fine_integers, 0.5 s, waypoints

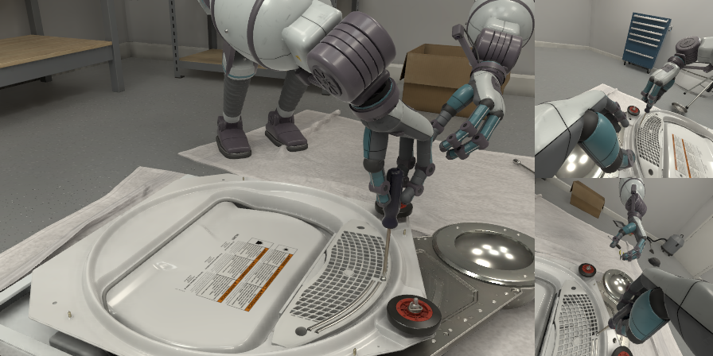R 962 -96 269, 2 2 -100, -21 98 2, 14, tips 22 40 153, 34 75 154, 8 73 154. L 823 97 283, -7 -71 -70, -100 9 0, 46, tips 21 -25 153, 34 -91 155, 9 -92 154. Camera 1542 -503 600, -86 30 -41, 33 94 0
96203,-9566,26918,-3231,31060,274,1405,2179,3957,15277,3410,7515,15377,831,7289,15352,82327,9688,28315,16626,-18259,6927,4646,2141,-2457,15323,3378,-9119,15454,933,-9168,15424

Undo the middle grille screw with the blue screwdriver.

96069,-9590,26425,-4877,30956,132,28,2409,5838,14672,3051,6202,14919,900,6679,15174,82318,9702,28237,16630,-18247,6921,4690,2159,-2407,15327,3376,-9128,15453,936,-9175,15420
